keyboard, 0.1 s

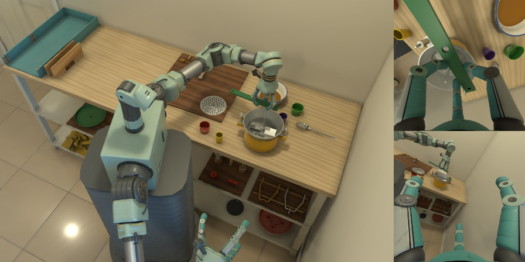R 75 1024 441, 47 10 87, 88 3 -48, 142, tips 0 -82 147, 71 41 147, -71 41 147. L 285 1228 1138, 0 100 -2, 45 2 89, 38, tips 0 17 148, 26 -18 146, -24 -22 146. Base. Camera 1421, -1 78 62, 100 2 0

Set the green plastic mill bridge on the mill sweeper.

L> d8 r1 s19 q1 x15
